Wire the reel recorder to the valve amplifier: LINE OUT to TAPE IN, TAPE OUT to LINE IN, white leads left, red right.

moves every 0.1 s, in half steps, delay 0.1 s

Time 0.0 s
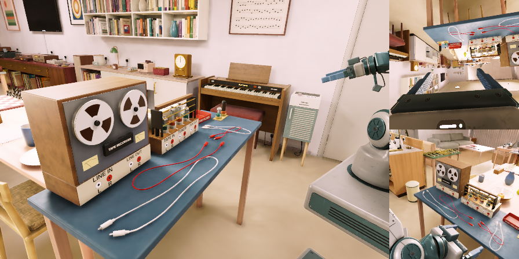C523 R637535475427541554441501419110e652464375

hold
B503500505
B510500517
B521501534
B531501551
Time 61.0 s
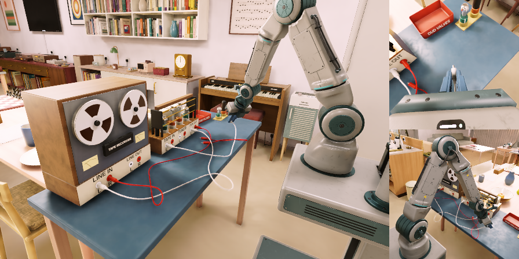C523 R552597508478583552593500538011e580473431

R452464398491482495500
R448464402493484496500
R443464404494484498500
R441462404494482498500
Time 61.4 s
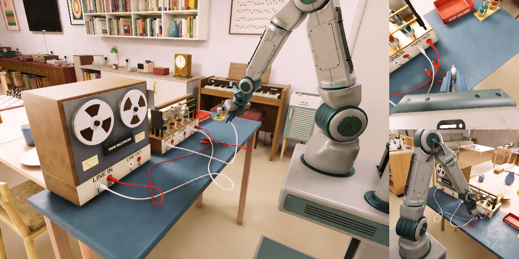C523 R542589487475586545587500549011e587468415

R439462406494482498500
R439462406497482497500
R439462406499482499500e534492455
R441462404500480500500
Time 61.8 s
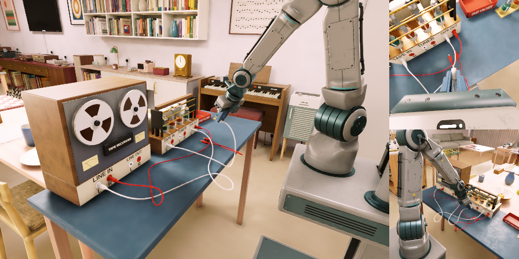C523 R530581467472588539580500560011e593466403

R442462406500482500500
R441462404501482501500
R439464403500482503500
R438468407502482504500
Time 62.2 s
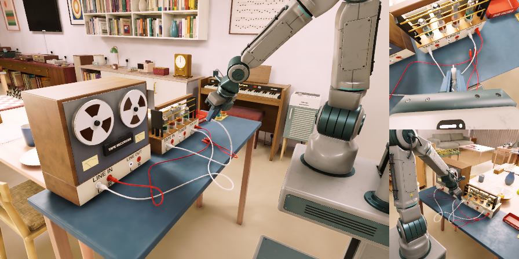C523 R518573448467587535572500569011e599466397

R434472409503482505500
R428484409504482504500
R425496412503480505500
R420514421505482507500
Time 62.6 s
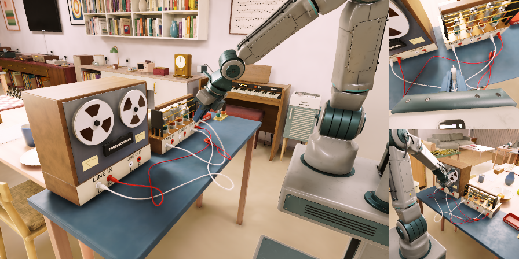C523 R504569429460586533563500578011e596468389

R415530430505482507500
R413550444505482507500
R417566461503484508500
R423578475502488507500
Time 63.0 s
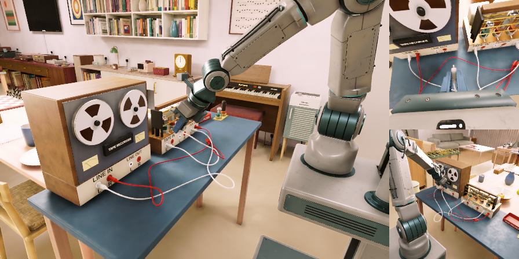C523 R489574416453583530553499585011e585474381

R425584482500490506500
R427588489
R429586493
R433576500
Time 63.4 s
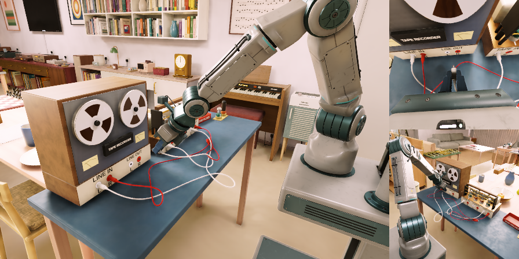C523 R473591412448581528548500588011e567486377

R440564508
R454544513
R470526513
R485510508
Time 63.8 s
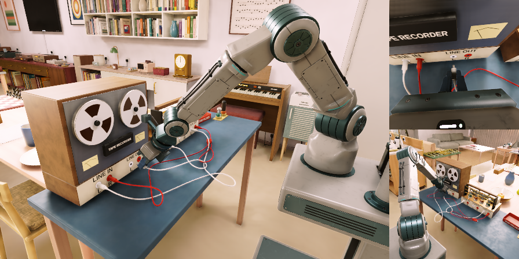C523 R460605412448581528547500588011e553498377

hold
hold
hold
hold
R496498504
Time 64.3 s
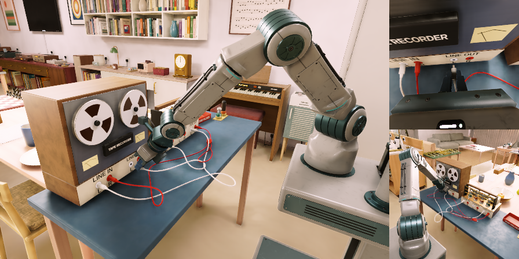C523 R459606413448580528547500588011e551500378

R491498508
R486500509
R486502509
R486502509
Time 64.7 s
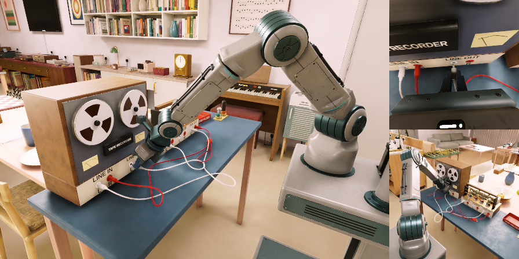C523 R456606415448581528547500588011e550501380

R485500508
R485500508
R482500511
R478502510
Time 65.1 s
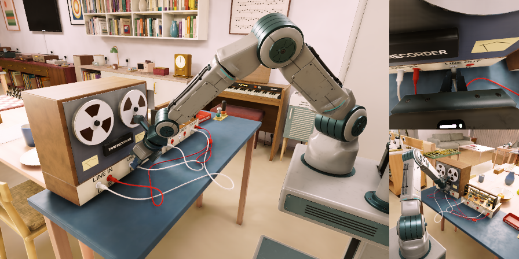C523 R454606416448581528548500588011e548502382

R478502510
R479502508
R483502507
hold
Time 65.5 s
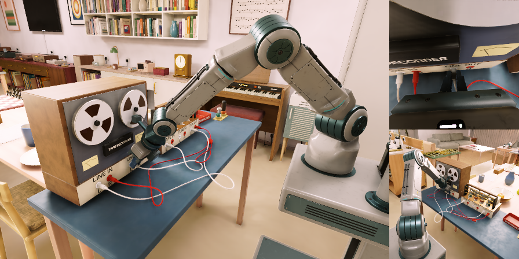C523 R453606416449581528548500588011e547502383

hold
R489502503
R493500502
R496498499
R500498497
R501498499
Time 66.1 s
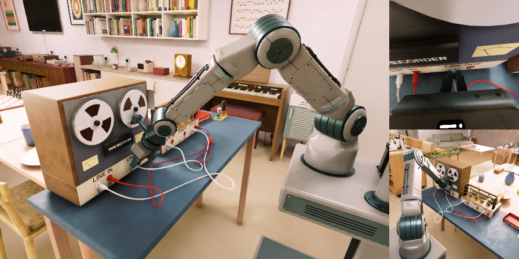C523 R453606416449581528548500588011e548502382

hold
R500498500501500501500
R500498497
hold
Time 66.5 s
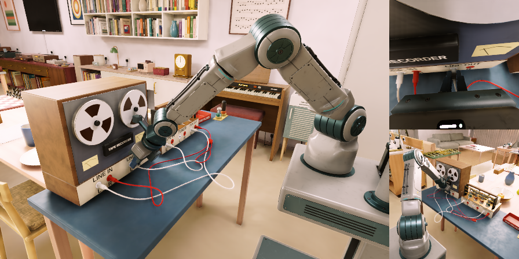C523 R453606416448581528548500588011e548502381

R500498497500500500515
hold
hold
R503500503
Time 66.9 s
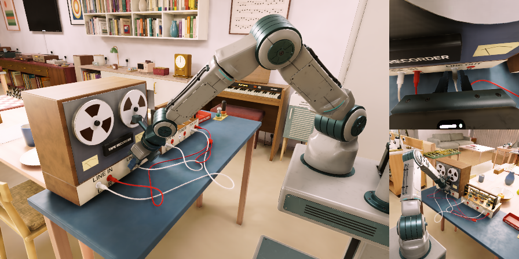C523 R453606416448581528548500588026e548502381

R503498503
R507488498
R515476495
R531466498500506500500
